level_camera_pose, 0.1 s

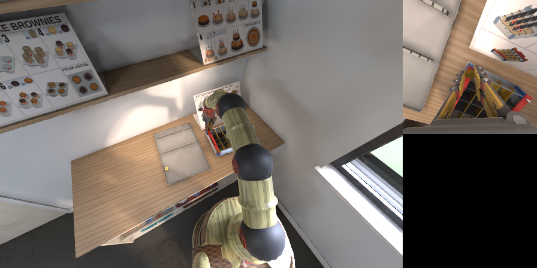R 55 962 707, 0 100 -1, 63 1 77, 23. Base. Camera 1865, 0 83 56, 100 0 0
R514741427500600499563501577023 B500500500

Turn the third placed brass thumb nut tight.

R514741427500600500589500546033
